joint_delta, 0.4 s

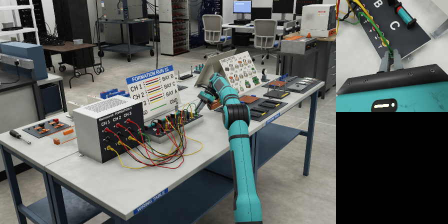R joints 55 33 59 39 104 69, 663 -616 70, 33 57 -75, 87 -50 1, 11. Camera -305 1071 795, 54 -77 -35, -83 -56 -5

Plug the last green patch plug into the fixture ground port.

R499501505496498499489
